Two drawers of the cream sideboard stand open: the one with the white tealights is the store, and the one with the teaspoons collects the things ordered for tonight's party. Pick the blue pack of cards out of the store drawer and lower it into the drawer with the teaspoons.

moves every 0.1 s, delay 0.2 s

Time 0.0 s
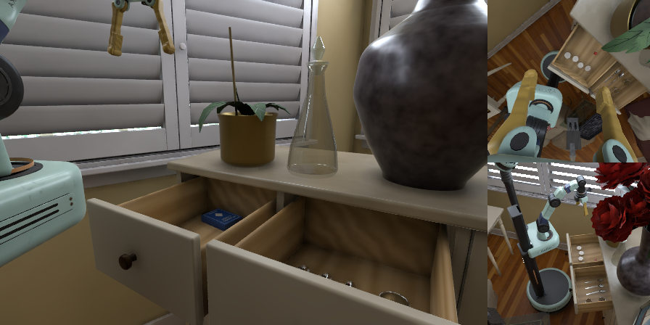C513 R453481397500600500598500479100e433449358

hold
R500503500e500503500
R500510500e500510500
R500518500e500517500
R500521500e500521499
R500520500e500522501
R500514500e500516501
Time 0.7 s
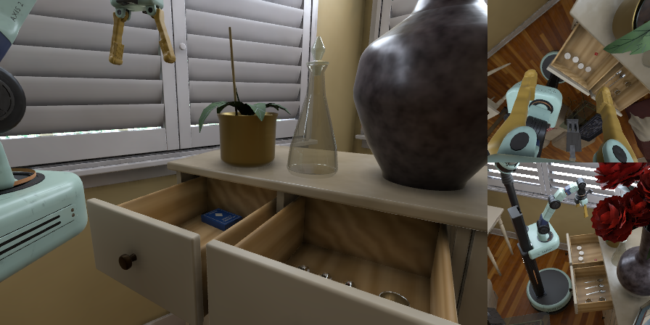C513 R453487397500600500598500479100e433452358

hold
hold
hold
hold
R502505501500501500500
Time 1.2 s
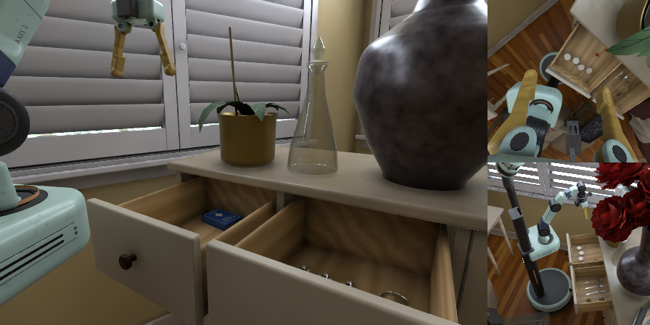C513 R453491397500600500598500479100e434459358

R505512501500502500500
R509524502501504500500
R513535502503506499500
R516544502505509498500
R517549503507511496500
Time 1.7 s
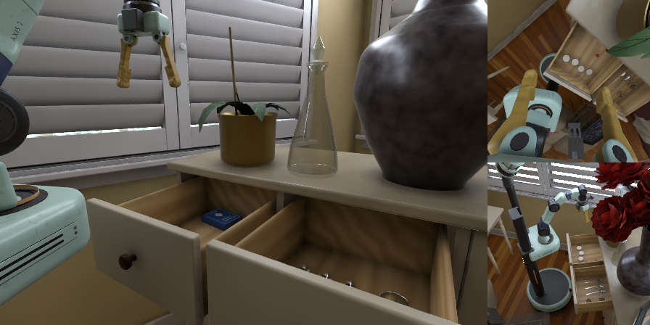C513 R456499397500600501597500475100e433458356

R518552503509513495500
R518552503511513494500
R519550504512511493500
R519548505514509491500
R518544506515507490500
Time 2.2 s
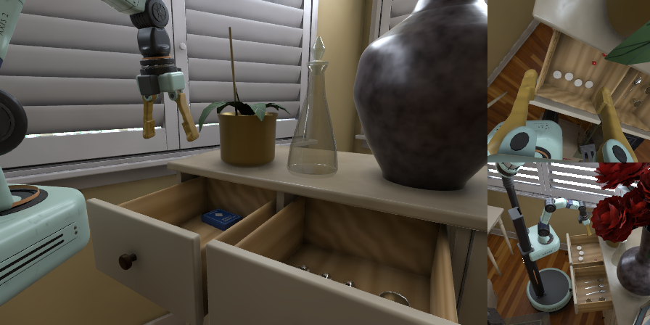C513 R465526399508599514589499455100e432455350

R516539507515505489500
R516535509515504488500
R516532510516504488500
R515530511516504488500
R515529512515505489500
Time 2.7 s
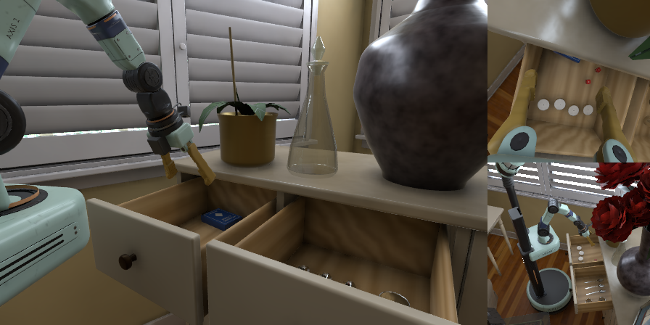C513 R474548403528588537584496445100e436457353

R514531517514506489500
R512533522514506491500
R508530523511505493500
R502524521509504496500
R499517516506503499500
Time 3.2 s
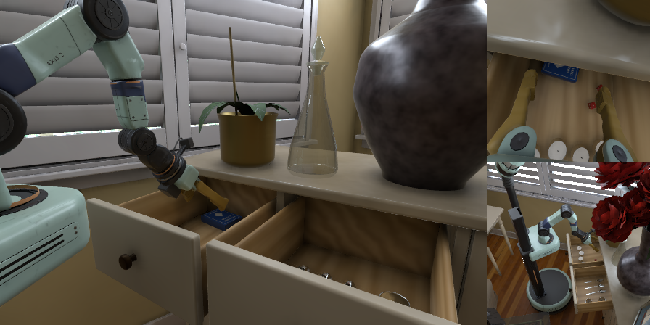C513 R481565412547570554577497437100e446471369

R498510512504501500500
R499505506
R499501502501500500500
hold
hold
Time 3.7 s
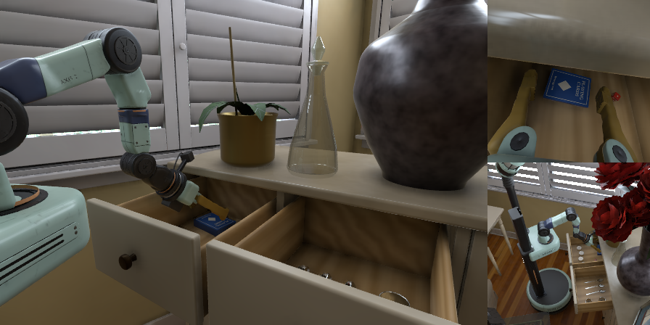C513 R481571418551564557575500434100e447483378

hold
hold
R497501495499501501500
R493501489498503502500
R487501483497505503500
R484501478496506503500
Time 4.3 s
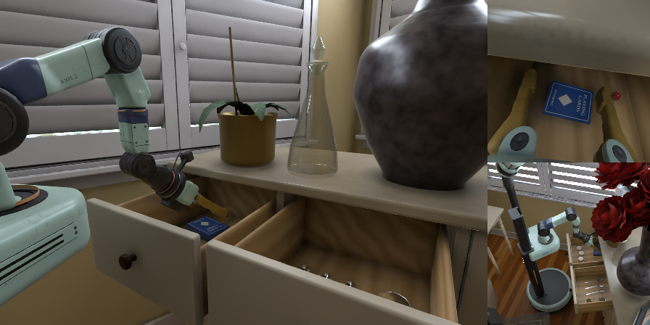C513 R480571417551565557574500433100e447482378

R486501480496505503500
R491501486497504502500
R496501493
hold
hold
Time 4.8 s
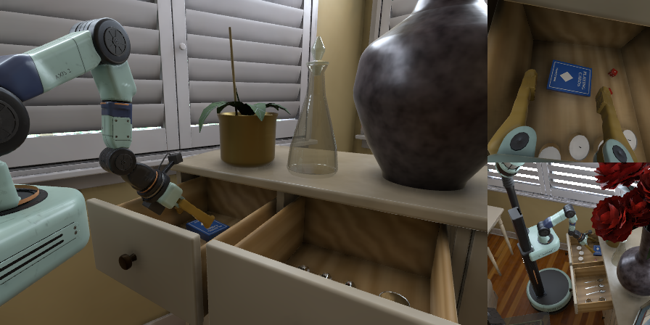C513 R474571408552570549568500427100e442479378

R500500500
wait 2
R503503500500499501500
R506506501500497501500
R509510503500496501500
R510511505
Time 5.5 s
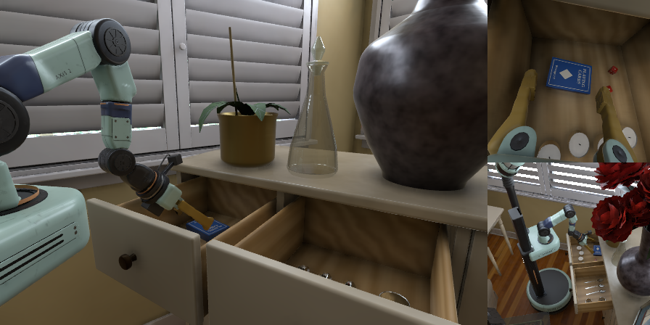C513 R474572408551571549569500427100e443479378

R509511506500499500500
R507510507
R504508505
R503505503
R502502502
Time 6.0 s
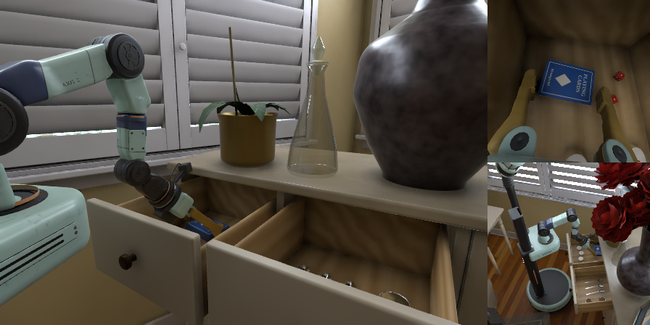C513 R479578411549571550571500430100e448485379

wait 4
R500500500500500500460
R500500500500500500460
R500500500500500500460
hold
hold
R500500500500500500460
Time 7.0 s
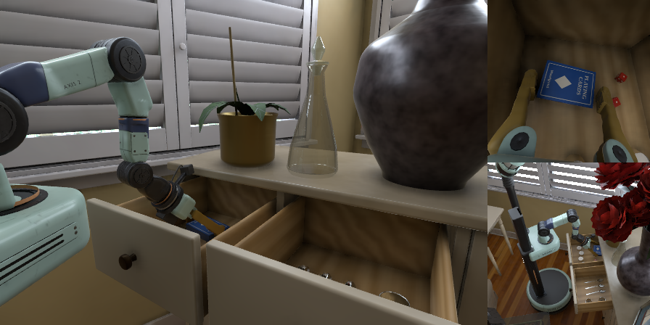C513 R479579411549571550571500430100e448486379

R500500500500500500490
R500500500500500500490
R500497499499499500490
R501492497498498500500
R503483492495498500500
R506473487491497501500
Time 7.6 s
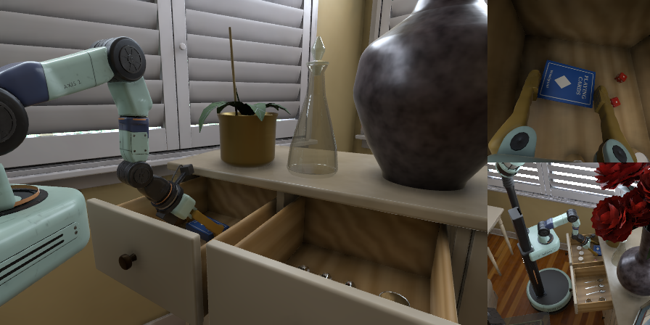C513 R479579411549571550572500430091e448486379

R508464481488496503500
R510459475487496505500
R511462474488496506500
R510470477491496506500
R508479483494497505500
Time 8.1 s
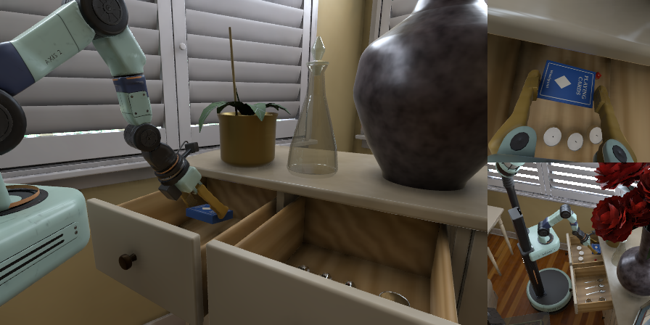C513 R482563403542581540576492436091e446468365

R505489489496499503500
hold
R502500498
hold
hold
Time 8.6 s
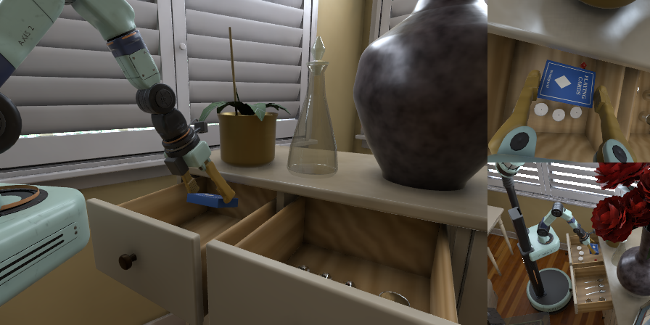C513 R485554395535588533579492440091e443461355

R502494495498500501500
R505488490496499502500
R512478482494498503500
R519471475494497504500
R528472470497497502500
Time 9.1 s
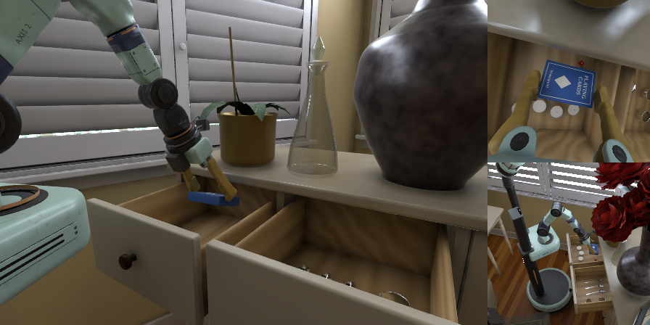C513 R486552393533589531580491440091e442460354

R536478468501499500500
R542486467503502499500
R545492467504505498500
R546497467505507497500
R546501468505507497500
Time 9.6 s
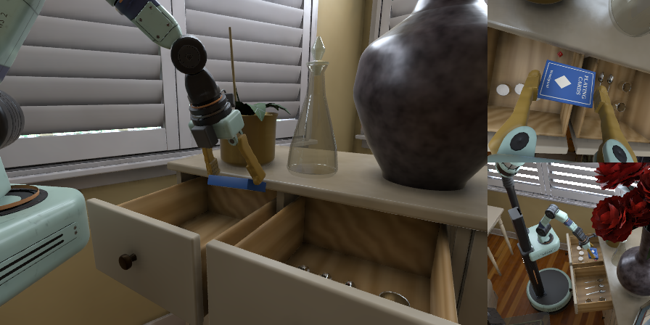C513 R501539379529591531582493443091e444458344

R546507469503505497500
R545514472501502496500
R542524479499499495500
R539533488499496494500
R535539501501496493500
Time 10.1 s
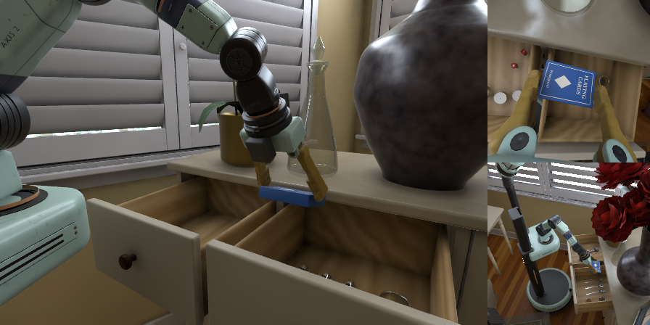C513 R525541363534587535577495437091e459467338

R530542513505498492500
R521542522509499493500
R514539524512501495500
R506532523512502497500
R500526520511502499500
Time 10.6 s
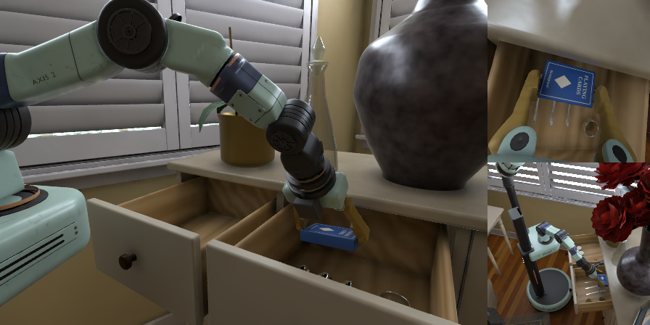C513 R541561365541580543580491441091e473487338

R497518515508502500500
R497511510505501500500
R498506505503501500500
hold
hold
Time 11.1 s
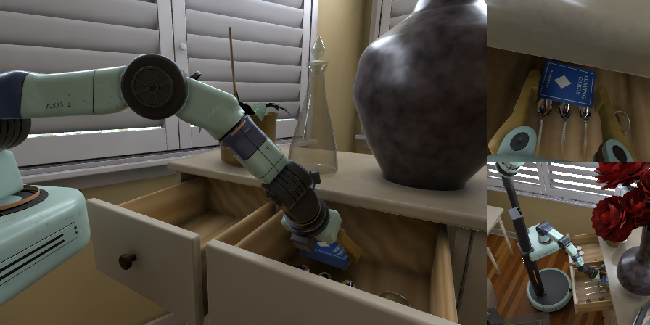C513 R543573374544571555578499438091e477499339

hold
R502503504
R504507508
R505511509
R506511508500500500500
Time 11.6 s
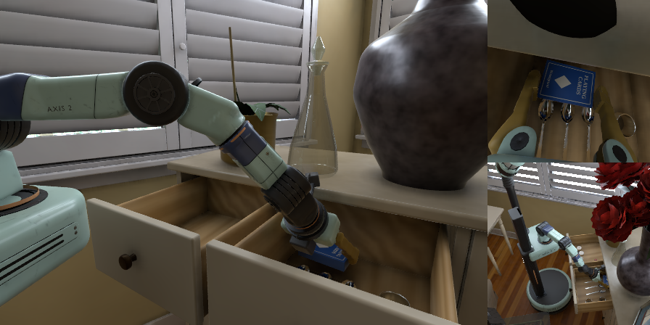C513 R543574376545570555578500437091e477500340

R504511506
R502511504
R502510502
R501508501
hold
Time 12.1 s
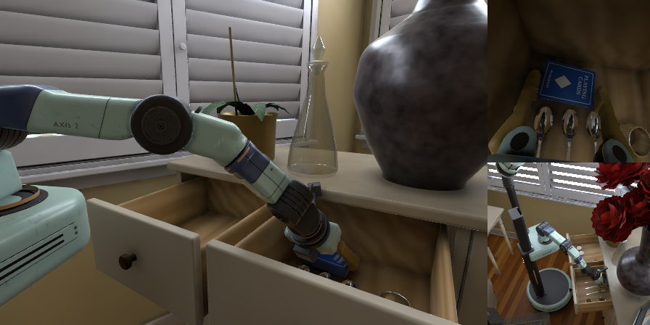C513 R545581379544571555578500437091e477509342

R500501500
hold
hold
R500501500500500500510
hold
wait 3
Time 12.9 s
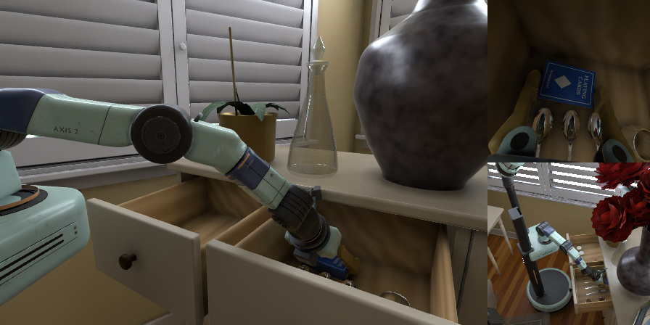C513 R545582379544570555578500437091e477512342

hold
R500499500
R500496497501501501500
R501491494503503502500
R503482488502503501500
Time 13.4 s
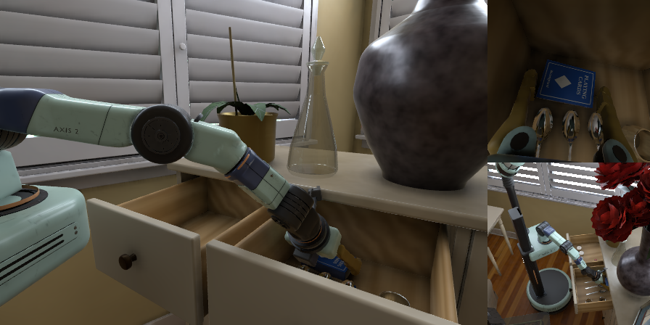C513 R545582379544570555578500437100e477512342

R504474482499502499500
R499466478494497500500
R492460478490493502500
R486457477490493502500
R483457477492496502500
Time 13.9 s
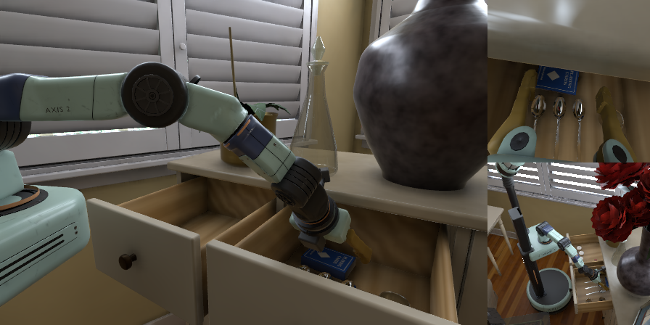C513 R545569371544573553578499437100e477501338

R481460478494500503500
R480464480496503504500
R480472484498503505500
R481480489499502506500
R485487493499501505500
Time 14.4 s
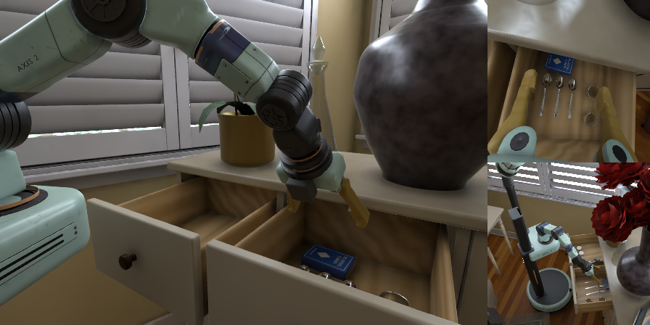C513 R536548360539580545579496438100e469478334

R490492496499500503500
R495496498
hold
hold
hold
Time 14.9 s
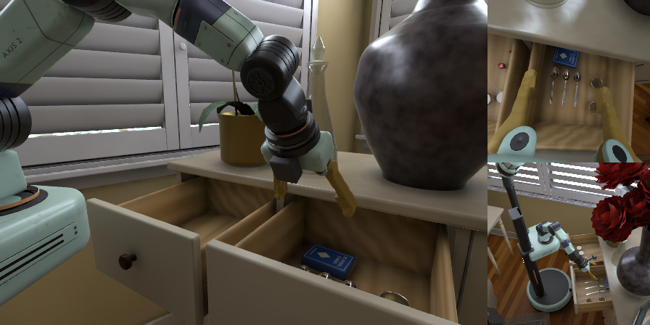C513 R530543357536583544578500437100e464471333

hold
hold
hold
hold
hold
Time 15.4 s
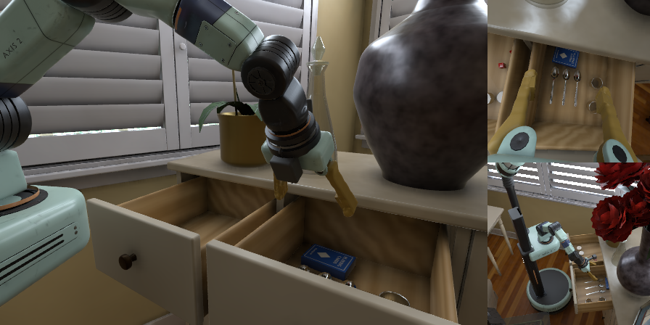C513 R530543357535583544578500438100e464471333

hold
hold
hold
hold
hold
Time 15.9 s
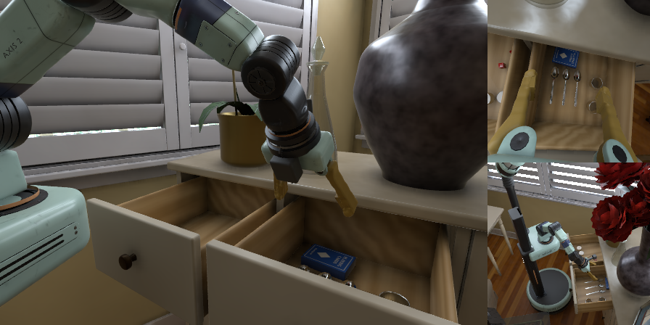C513 R530543357535583544578500438100e464471333

done
